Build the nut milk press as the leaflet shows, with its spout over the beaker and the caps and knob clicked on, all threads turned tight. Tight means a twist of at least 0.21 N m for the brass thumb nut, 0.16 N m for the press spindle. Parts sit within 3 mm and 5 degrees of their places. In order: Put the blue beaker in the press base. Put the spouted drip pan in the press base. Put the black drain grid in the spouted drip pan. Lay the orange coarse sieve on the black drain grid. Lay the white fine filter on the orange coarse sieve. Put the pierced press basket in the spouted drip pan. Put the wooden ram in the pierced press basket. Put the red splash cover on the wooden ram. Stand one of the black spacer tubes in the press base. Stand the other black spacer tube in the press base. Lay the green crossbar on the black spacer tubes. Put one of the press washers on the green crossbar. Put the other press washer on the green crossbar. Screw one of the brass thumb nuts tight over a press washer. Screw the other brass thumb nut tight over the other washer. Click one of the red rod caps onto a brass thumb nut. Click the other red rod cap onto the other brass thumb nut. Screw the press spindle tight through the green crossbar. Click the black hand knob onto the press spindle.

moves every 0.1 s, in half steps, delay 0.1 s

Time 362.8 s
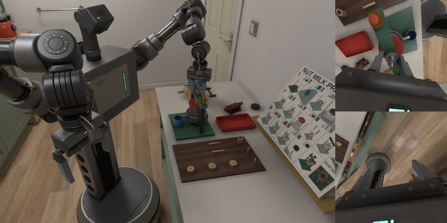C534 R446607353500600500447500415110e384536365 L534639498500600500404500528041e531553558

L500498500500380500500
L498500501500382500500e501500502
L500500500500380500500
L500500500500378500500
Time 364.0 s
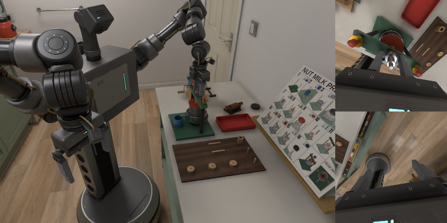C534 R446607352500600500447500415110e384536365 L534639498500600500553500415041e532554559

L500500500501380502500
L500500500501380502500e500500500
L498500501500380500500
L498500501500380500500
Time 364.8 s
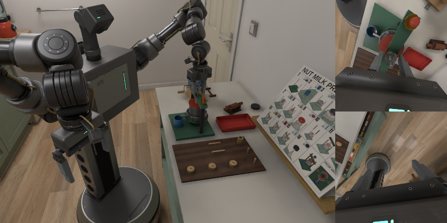C534 R446607353500600500447500415110e384536364 L534639498500600500589500545041e532554559

hold
L500500500500502500460
hold
L500500500500500500500
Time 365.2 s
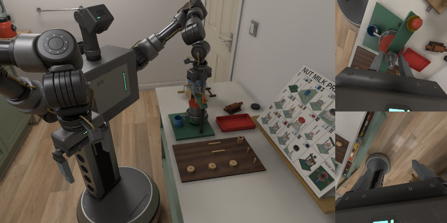C534 R446607353500600500447500415110e384536364 L534639498500600500589500545034e532554559

hold
L500500500500502500500
L500500500500536500500
L500500500500580500500e497496499
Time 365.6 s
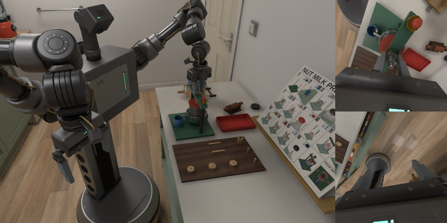C534 R446607353500600500447500415110e384536364 L534639498500600500590500544031e532555559

L500500500500612500500
L500500500500620500500
L500500500500620500500e498498501
L500500500500620500500
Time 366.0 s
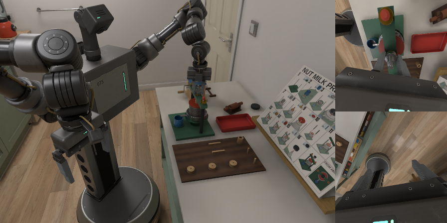C534 R446607353500600500447500415110e384536364 L534639498500600500597500474030e532554559

L500500500500620500500
L500500500500620500500e498496501
L500500500500620500500
L500500500500620500500
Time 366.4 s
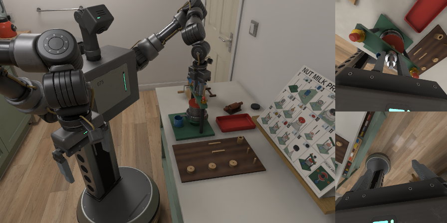C534 R446607353500600500447500415110e384536365 L534639498500600500540500408030e532554558

L500500500500620500500e499498503
L500500500500622500500
L500500500500620500500e496494502
L500500500498622501500
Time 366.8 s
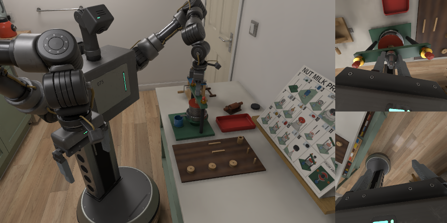C534 R446607353500600500447500415110e384536365 L534640498500600500461500408030e531553558

L500500500498620501500e496496502
L500500500498618501500
L500500500498596501500
L500500500498568501500
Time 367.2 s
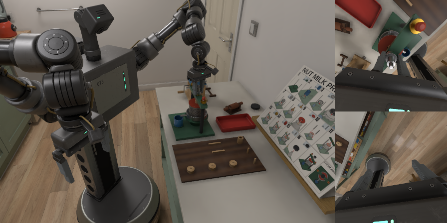C534 R446607352500600500447500415110e384536365 L534640498500600500411500454030e531553558

L500500500500548500500
L500500500500540500500
L500500500500540500500e496496502
L500500500500542500500
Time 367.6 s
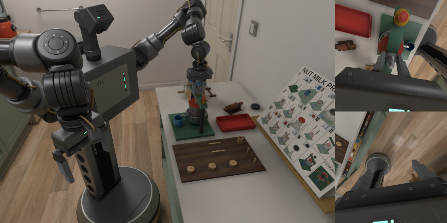C534 R446607353500600500447500415110e384536364 L534640498500600500401500486030e531553558

L500500500500564500500
L500500500500592500500e498498501
L500500500500612500500
L500500500500618500500e497496499
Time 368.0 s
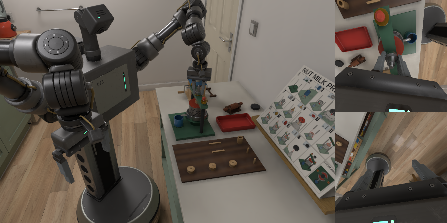C534 R446607353500600500447500415110e384536365 L534640498500600500406500534030e531553558

L500500500500622500500
L500500500500622500500
L500500500500620500500e497496499
L500500500500618500500
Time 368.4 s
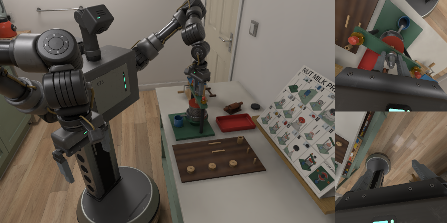C534 R446607353500600500447500415110e384536365 L534640498500600500459500591030e531552558

L500500500500586500500
hold
L500500500500510500500
hold
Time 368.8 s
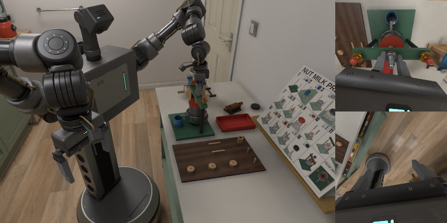C534 R446607353500600500447500415110e384536365 L534640498500600500506500600030e530552558

hold
L500500500500500500510
hold
hold
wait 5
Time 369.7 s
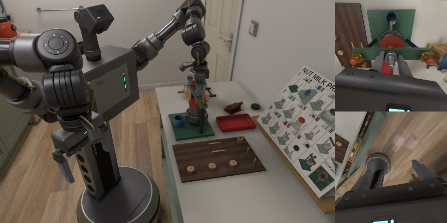C534 R446607353500600500447500415110e384536365 L534640498500600500506500600040e530552558

L500500500500484500500
L500500500500442500500
L500500500500404500500e500498500
L500500500500382500500
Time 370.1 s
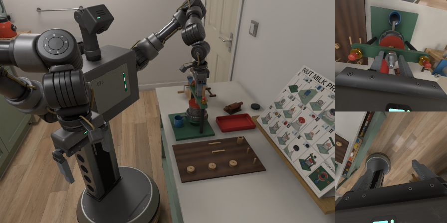C534 R446607353500600500447500415110e384536365 L534640498500600500483500599040e531552558

L500500500500380500500
L498500501500378500500e501502502
L500500500500380500500
L500498500500380500500
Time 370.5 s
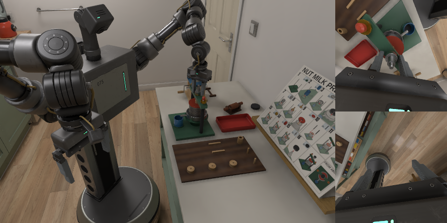C534 R447607353500600500447500415110e384536364 L534640498500600500417500556040e531553558

L500500500500380500500e501502502
L500500500500378500500
L500500500500380500500e498498501
L500498500500380500500
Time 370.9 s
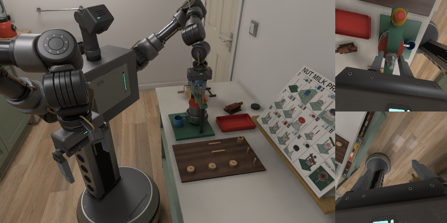C534 R446607353500600500447500415110e384536365 L534640498500600500402500479040e531553558

L500500500500378500500
L500500500500380500500e501502502
L500500500500380500500
L500500500500380500500
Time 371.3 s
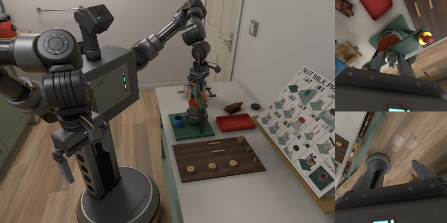C534 R447607353500600500447500415110e384536365 L534640498500600500447500415040e531554558

L498500501500378500500e501500502
L498500501500380500500
L500498500500380500500
L500500500500380500500e502502499
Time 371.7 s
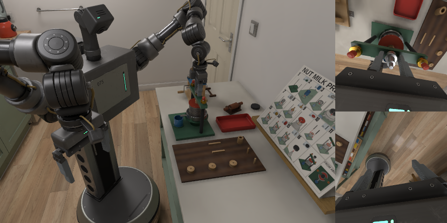C534 R446607353500600500447500415110e384536365 L534640498500600500534500406040e532554559

L500500500500380500500
L500500500500382500500
L500500500501378502500e500502500
L500500500501380502500
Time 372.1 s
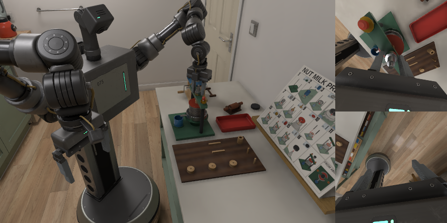C534 R446607353500600500447500415110e384536364 L534640498500600500587500450040e532554559

L500500500500378500500
L500500500500380500500e501500502
L500500500500396500500
L500500500500438500500
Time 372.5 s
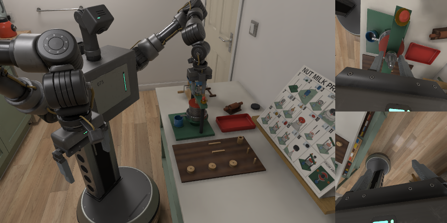C534 R446607352500600500447500415110e384536365 L534640498500600500596500528040e532555559

L498500501
hold
hold
L500500500500500500460
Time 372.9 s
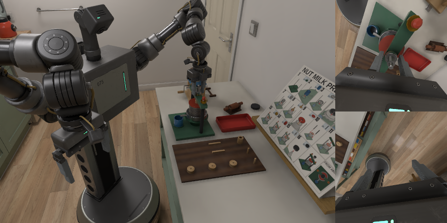C534 R446607352500600500447500415110e384536365 L534640498500600500589500545040e532555559

hold
hold
hold
L500500500500502500500
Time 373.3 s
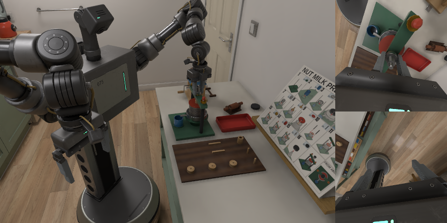C534 R446607352500600500447500415110e384536365 L534640498500600500589500545031e532555559

L500500500500536500500
L500500500500580500500
L500500500500612500500e497496499
L500500500500620500500
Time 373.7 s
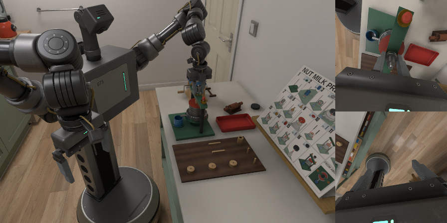C534 R446607353500600500447500415110e384536365 L534640498500600500599500514030e532555559

L500500500500620500500
L500500500500620500500e497498499
L500500500500620500500
L500500500500618500500
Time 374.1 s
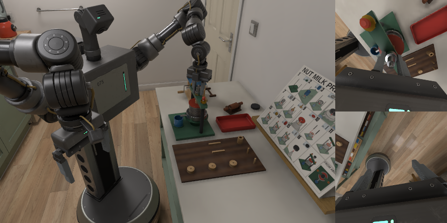C534 R447607353500600500447500415110e384536365 L534640498500600500578500438030e532554559

L500500500500596500500e498496501
L500500500500568500500
L500500500500548500500
L500500500500542500500
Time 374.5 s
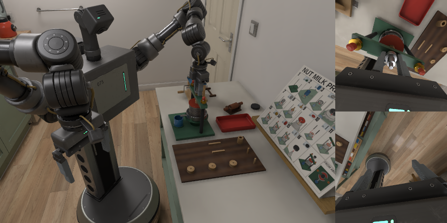C534 R446607353500600500447500415110e384536365 L534640498500600500531500405030e532554558

L500500500500540500500
L500500500500540500500
L500500500500562500500e498496501
L500500500500592500500
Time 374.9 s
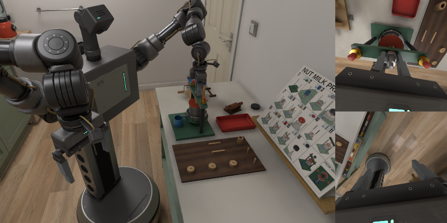C534 R446607353500600500447500415110e384536365 L534640498500600500504500400030e532554558

L500500500500614500500
L500500500500618500500e498498501
L500500500500622500500
L500500500500622500500e496494502
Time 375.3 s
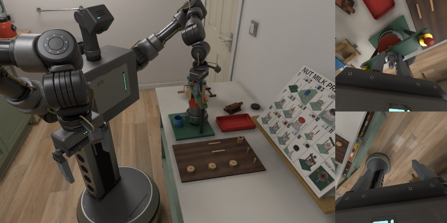C534 R446607353500600500447500415110e384536365 L534640498500600500435500424030e532554558

L500500500498620501500
L500500500500620500500
L500500500500620500500e498496501
L500500500498620501500
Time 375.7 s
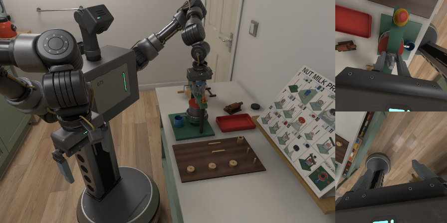C534 R446607353500600500447500415110e384536365 L534640498500600500400500494030e531553558

L500500500500620500500
L500500500500620500500e498498501
L500500500500620500500
L500500500500620500500e496494500
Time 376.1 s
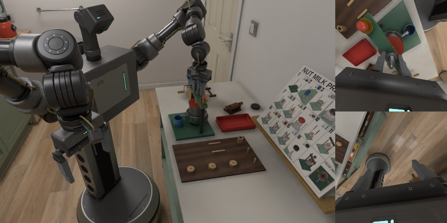C534 R446607353500600500447500415110e384536365 L534640498500600500426500568030e531553558

L500500500500622500500
L500500500500618500500
L500500500500584500500
L500500500500540500500
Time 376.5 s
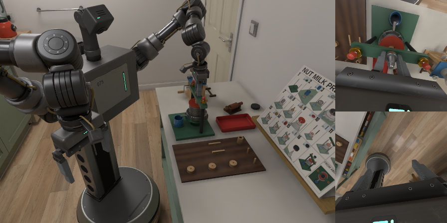C534 R446607353500600500447500415110e384536365 L534640498500600500497500600030e531552558

hold
hold
L500500500500500500510
hold
hold
